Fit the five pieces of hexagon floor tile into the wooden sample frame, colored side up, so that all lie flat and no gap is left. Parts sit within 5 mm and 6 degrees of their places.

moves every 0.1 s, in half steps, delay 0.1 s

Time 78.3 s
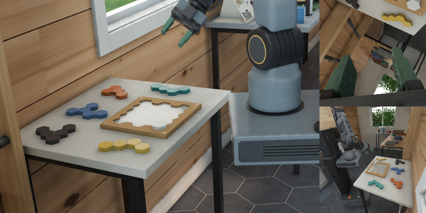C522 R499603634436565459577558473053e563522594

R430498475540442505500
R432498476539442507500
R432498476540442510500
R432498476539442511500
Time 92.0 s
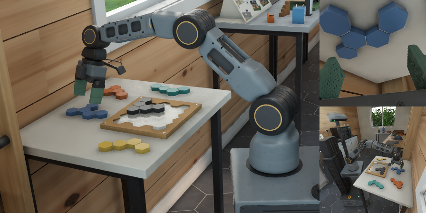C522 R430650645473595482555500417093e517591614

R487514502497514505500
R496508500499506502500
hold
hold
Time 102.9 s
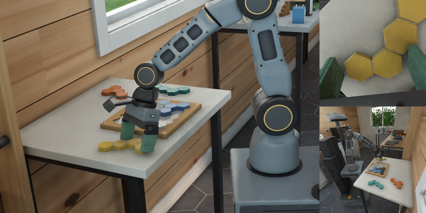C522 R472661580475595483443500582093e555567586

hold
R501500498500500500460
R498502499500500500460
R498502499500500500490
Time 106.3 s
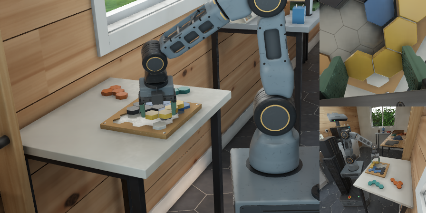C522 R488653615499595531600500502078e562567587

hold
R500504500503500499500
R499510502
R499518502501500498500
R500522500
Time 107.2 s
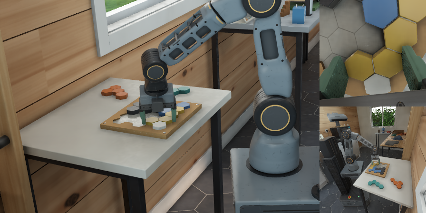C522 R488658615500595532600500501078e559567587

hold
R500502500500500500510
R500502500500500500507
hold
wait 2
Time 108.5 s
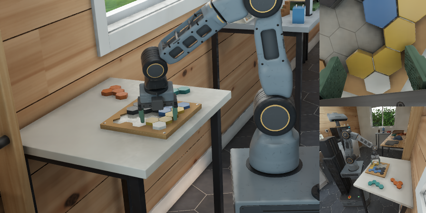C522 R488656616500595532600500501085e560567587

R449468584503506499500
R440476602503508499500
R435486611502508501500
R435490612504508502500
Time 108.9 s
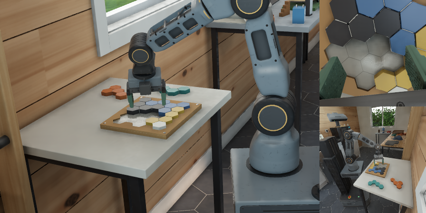C522 R479649632502595532600499497091e551568591

R435492612504508502500
R432496613504508500500
R435500612504508500500
R434504610504508502500
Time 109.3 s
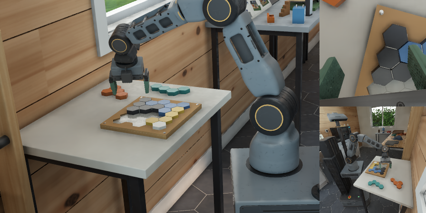C522 R465647656503594533600500491093e535575602

R438506605504508502500
R443510597502508501500
R452514579502506501500
R461518561
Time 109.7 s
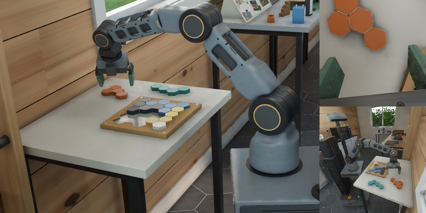C522 R452648678505594534599500485093e520590616

R476516537504502500500
R487516520
hold
hold
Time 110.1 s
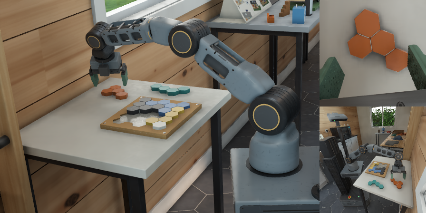C522 R447652687506593535599500483093e513600622

R500500500
hold
hold
R501502507
R501508519
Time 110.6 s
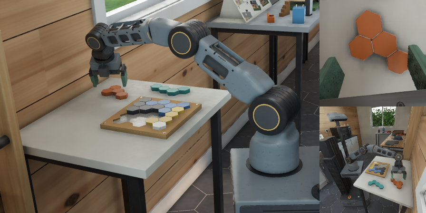C522 R447652688506593536599500483093e513601622

R505518530
R506524532
R504526522
R502526510499500502500
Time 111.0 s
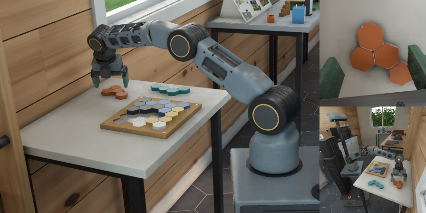C522 R448655693506593536599500483093e512604625

R499520502
R500514500500500500460
R500508500500500500460
R500504500500500500460
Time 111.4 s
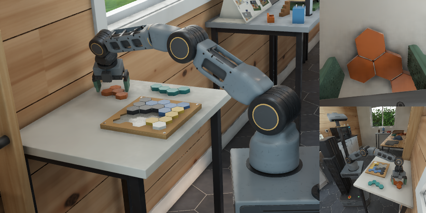C522 R448660694506593535599501483093e512605626

hold
R500500500500500500460
R500500500500500500460
R500500500500500500490
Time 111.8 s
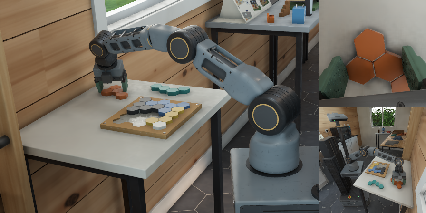C522 R448660694506593535599501483079e512606626

R500500500500500500490
R500500500500500500490
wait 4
R500486500
R500472496500498500500
R509458473500488500500
R520456445500474500500
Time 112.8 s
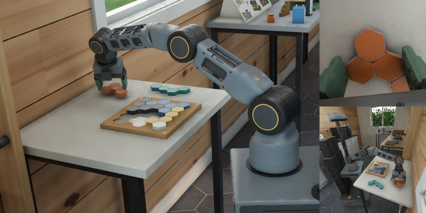C522 R448657693505593535599500484079e512605626

R530460416500460500500
R536472397500450500500
R540482388500446500500
R541488386498446499500
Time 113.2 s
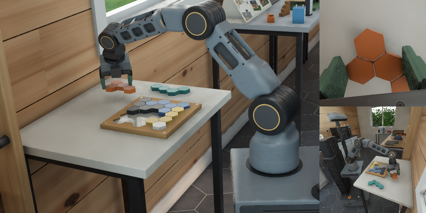C522 R454650675494593536599501516079e524586614

R540492385498446499500
R541494386500446500500
R542498384500446500500
R540500384499446497500
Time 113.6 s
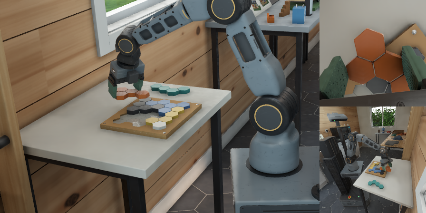C522 R463648651480593531585501553079e540573600

R538502389499448497500
R535506399498452499500
R531510415498460499500
R524512433498468499500
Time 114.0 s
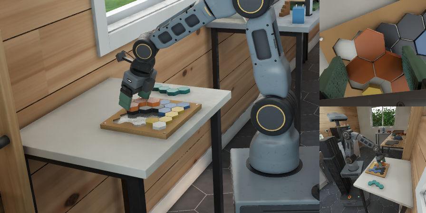C522 R470650628471593522560500580079e555568591

R513512457498478499500
R508512477500488500500
R503508490
hold
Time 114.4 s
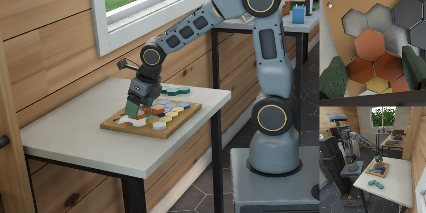C522 R473652620468593517549501587079e560567588

R500500500
hold
R500500500
R500504500
R500512500498500499500
R500518500
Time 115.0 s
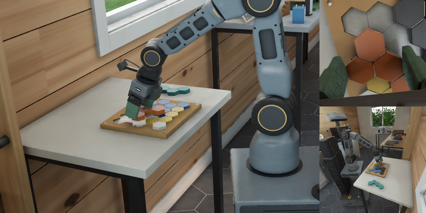C522 R473653620468593517549501587079e560567588

R500522500
R500520500
R500518500
hold
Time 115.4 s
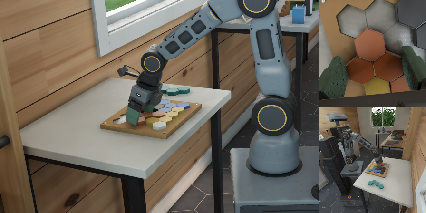C522 R473658620468593516549501587079e557567589

R500504500
R501502498500500500500
hold
hold
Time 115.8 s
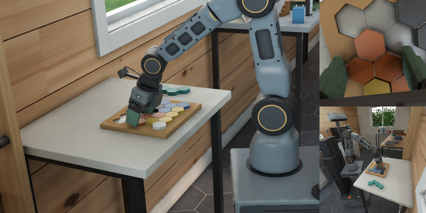C522 R473658620469593517549500587079e557567589

R500502500500500500510
R500502500500500500507
hold
hold
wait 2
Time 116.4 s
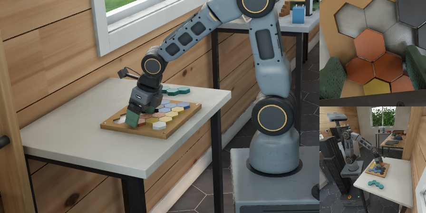C522 R473659620469593517549501587088e557567589

hold
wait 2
R499486502
R502472505
R520460531500498500500
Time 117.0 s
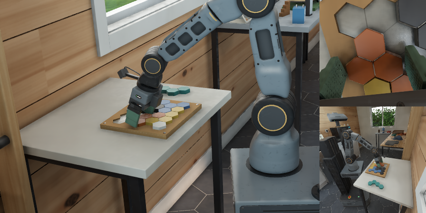C522 R473658620469593517549501587086e557567589

R539458563498494499468
R556466592498490499500
R565478608501490498500
R571486614501490498500
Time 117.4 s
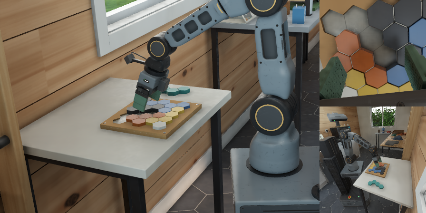C522 R480650631468594515545501589083e563567588

R574490618501488498500
R574496618502488496500
R571500614502488496500
R571506611501490498500
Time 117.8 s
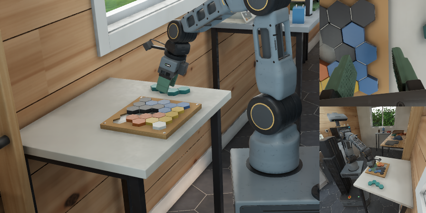C522 R496647655468594512537501593054e563567591

R567510605501490498500
R556516588502492496500
R543518570502494496500
R527518543501496498500
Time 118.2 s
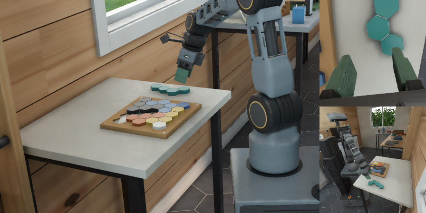C522 R510649676468594510530500595054e559568602

R515518524
hold
R501504503
hold
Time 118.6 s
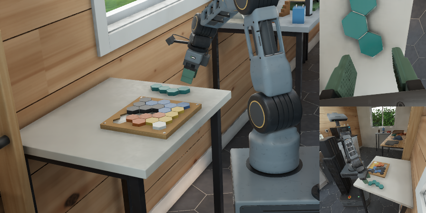C522 R514652682469594509528500596054e558570607

hold
R491506500
R481512501
R473520504
R470526505
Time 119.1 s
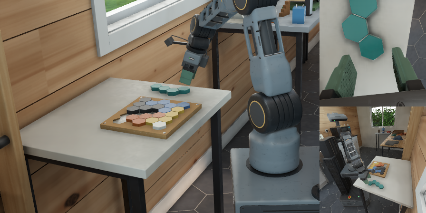C522 R512653682469595509528500596054e558570608

R478530502
R491526500
R498520499
R500514500500500500460
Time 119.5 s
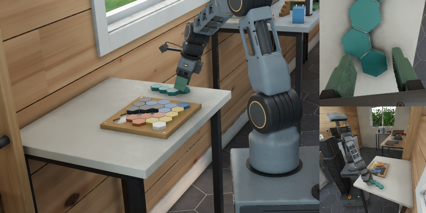C522 R508659683469595509528500596054e555572611

R500508500498500499460
R500504500498500499460
R500502500500500500460
R500502500500500500460
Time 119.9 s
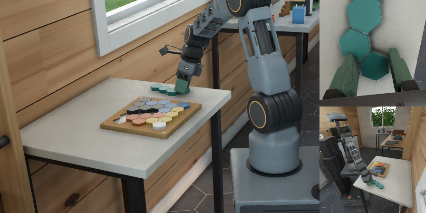C522 R507661683469595508528501596042e554572613

R500504500500500500490
R500504500500500500490
R500504500500500500490
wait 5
R500490500
R497476496500502500500
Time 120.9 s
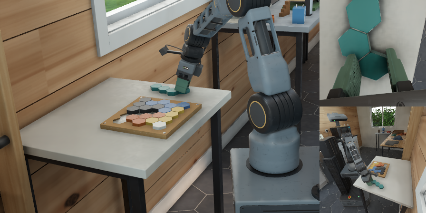C522 R508661683469595509528501596039e554572613

R487462486502516501500
R476460472502532501500
R467468460500544500500
R462478456499550502500
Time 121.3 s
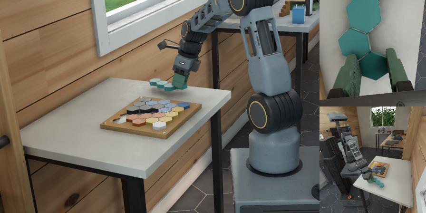C522 R505655680471595513540500592039e556570607

R461486455499552502500
R462486456499550502500
R464490456497550501500
R464492456499550502500
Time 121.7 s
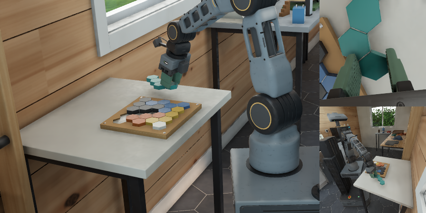C522 R497651671477595523570500571039e556569600

R463494454499550502500
R462494451499552502500
R461494450499556502500
R460494447498558499500
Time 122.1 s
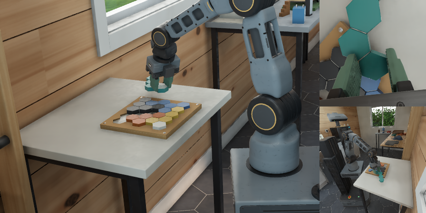C522 R489650661486595529591500541039e554568597

R457496444498562499500
R453498439499566502500
R450498436499570502500
R451500434500572500500
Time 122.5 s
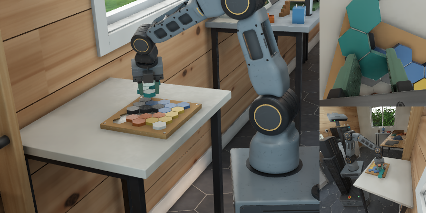C522 R480649650501595532600500497039e548570596

R451502434500572500500
R449502433500572500500
R453504435500568500500
R455508438500564500500
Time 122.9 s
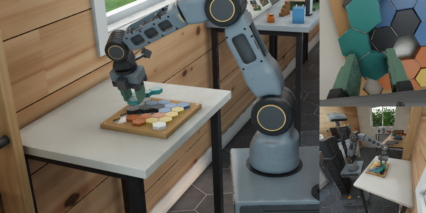C522 R469649636517595528585500447039e536574596

R463510449499554502500
R470510462499542502500
R482510475500526500500
R490510486500514500500
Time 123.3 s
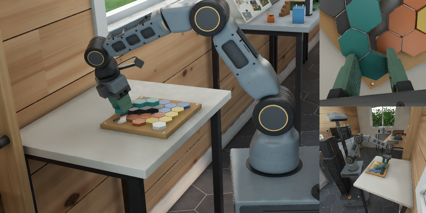C522 R461651625526595519557501418039e526579596

R496506495500506500500
hold
R500500500
R500500500501500498500
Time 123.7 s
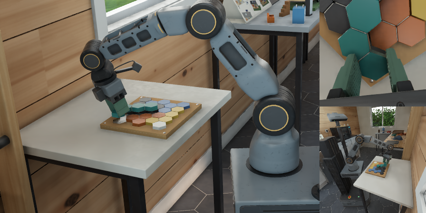C522 R459652623527595517551501414039e524580596

hold
hold
R500502500
R497506501
R497516501500502500500
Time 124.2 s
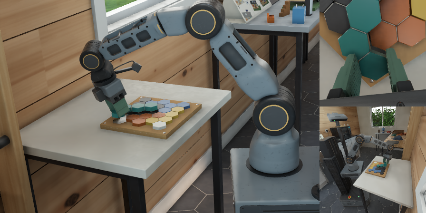C522 R459652623528595517551500414039e523580596

R500520500
R500522500
R498518499
R500510500
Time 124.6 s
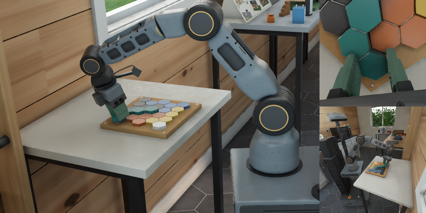C522 R459656623528595517551500414039e522581596

R500508500500500500500
hold
hold
R500496500
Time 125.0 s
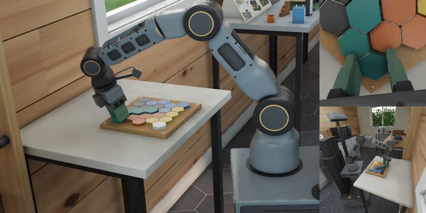C522 R459657623527595518551501414039e522581596

R500484500
R500474500
R500472500
R500482500
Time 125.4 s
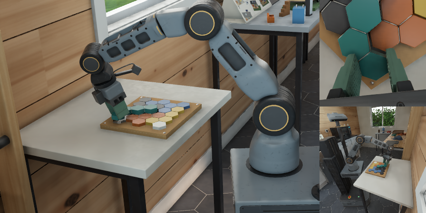C522 R459654623528595517551501414039e523581596

hold
hold
hold
R502504501
R502510501
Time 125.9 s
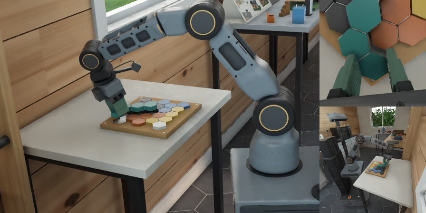C522 R459652623527595517551501414039e523581596

R502516501
R500520500
R500522500
R501518498
